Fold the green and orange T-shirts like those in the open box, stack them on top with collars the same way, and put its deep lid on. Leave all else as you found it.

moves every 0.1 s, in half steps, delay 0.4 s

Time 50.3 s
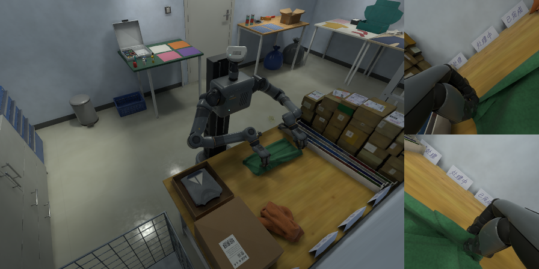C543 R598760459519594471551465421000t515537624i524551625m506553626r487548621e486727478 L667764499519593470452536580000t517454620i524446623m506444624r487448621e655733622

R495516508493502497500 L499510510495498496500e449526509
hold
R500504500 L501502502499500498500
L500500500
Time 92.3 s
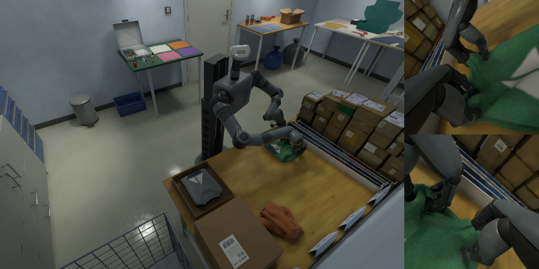C543 R663771496500600499585500552017t517525624i525560625m506558625r487556621e556715467 L649770522500600499417501555014t517467624i525432624m506441625r487444621e653733623

Rt501503500i499492498m500497500 Lt500498499m500503498r500498500
Rt501514497i499490496m500497498 Lt501488496i500506499m500506497r499494500
Rt503526493i499486494m500495497 Lt502478492i499512498m500510496
Rt504532489i499484493m500493496 Lt503472488i499515496m500512495
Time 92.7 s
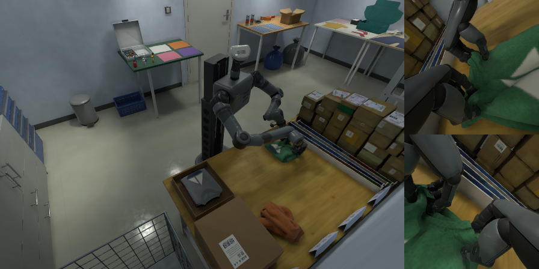C543 R663771496500600499585500552013t516524624i524555626m506552625r487549621e556715467 L649770522500600499417501555010t517464624i526431624m506445626r487451621e653733623

Lt503474488
Rt504528489i499483492m500492496 Li499512496m500513494
Rt504530489i499483492m500491496
R500504500 L500506500
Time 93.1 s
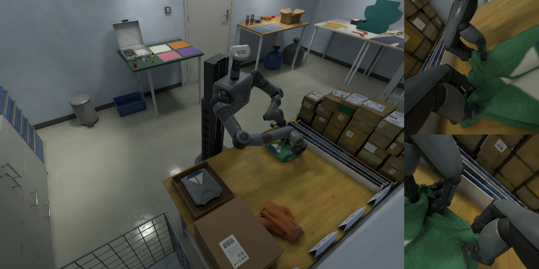C543 R663771496500600499585500552002t516530623i524549624m506549624r487548621e556715467 L649770522500600499417501555004t517460623i525435624m506444626r487446621e653733623

R499496498m500491496 L498498501
R499486498t504531488 L498488501
R498472497 L499474498
R498462497e496478490 L498464497r500501500
R497458495e496476490 L495460496
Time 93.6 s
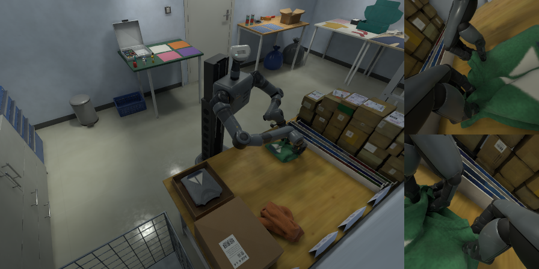C543 R663771496500600499585500552001t516531623i524549624m506548624r487548621e556715467 L649770522500600500417500555003t517460623i525436624m506444626r487445621e654733623

R496460493e495480492 L494460494
R495460492e492482491 L495462492500502500500
R494460490501502502500 L495462489
R493460488503504501500 L495462489500502500500
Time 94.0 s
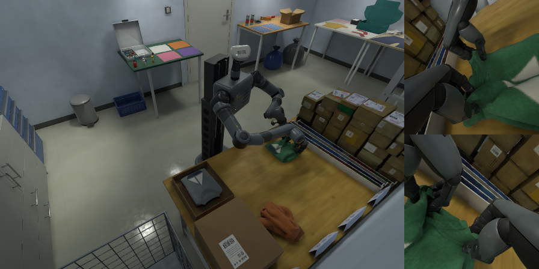C543 R663764495500600499585500552001t516531623i524549624m506548625r487548621e555712466 L649764521500600500417500555003t517460623i525437623m506444626r487446621e654732622

R492464486m500490495 L495462489500502500500
R493468485500502500500 L494466487500502500500
R494472487 L497472488500502500500e508488479
R494480490 L499480491
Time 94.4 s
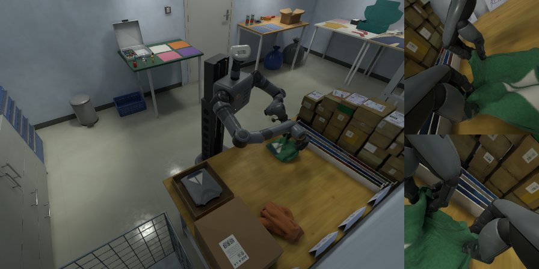C543 R662755493500600500586500551001t516531623i524549624m506549625r487548621e554708464 L648756519500600500417500556003t517460623i525437623m506444626r487446621e656731618

R496486493 L499486494
hold
L499498498
R500500500
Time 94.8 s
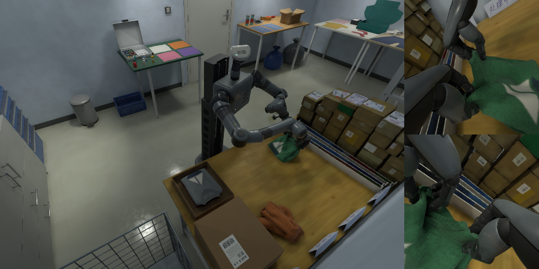C543 R660749490500600500587500550001t516531624i524549624m506548625r487548621e552705462 L647749517500600500418500558003t517460623i525437623m506444626r487446621e657729613

hold
hold
hold
hold
hold
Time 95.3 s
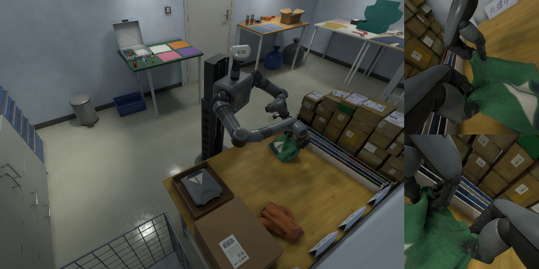C543 R660748490500600500587500550001t516531624i524549624m506548625r487548621e551704462 L647748516500600500418500558003t517460623i525437623m506444626r487446621e658728611

hold
R499488494500504500500 L501488497500504500500
R498474485500506500500 L499474491500506500500
R495460477500506500500 L499460484500506500500
R492452472500508500500 L501450478500508500500
R491446468500510500500 L498448475500510500500
R489448467498510501500 L496448474500510500500
R488452465500510500500 L496452474500510500500
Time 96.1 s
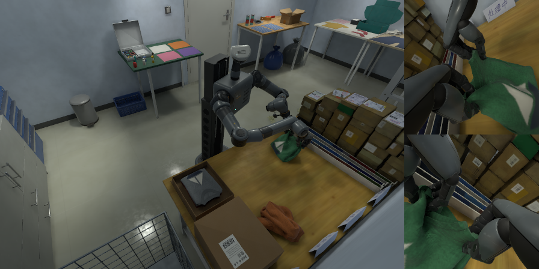C543 R659744488500600500588500547001t516531624i524549624m506548625r487548621e551703461 L647744515500600500420500560003t517460623i525437623m506444626r487446621e658727610

R488454465500510500500e483472492 L496454474500510500500
R485458465500510500500 L495458473500510500500
R482462464500510500500 L495462470500510500500t503475488
R482466464500510500500 L493464469499510498500e504474469
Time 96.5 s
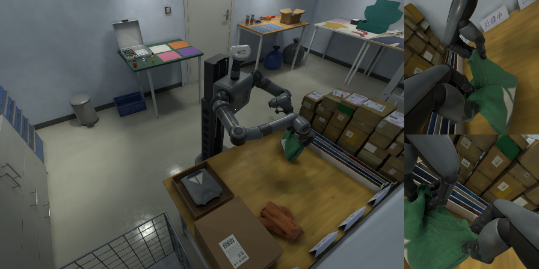C543 R657733481500600500591500541001t516531624i524549624m506548625r487548621e548698459 L646733509500600500425500566003t517460623i525437623m506444626r487446621e660723603

R481466462500510500500 L491466468499512498500
R480468461500512500500 L490470469500512500500
R477468460498512501500 L489468467498512501500
R475470459498512501500 L487470464498512501500
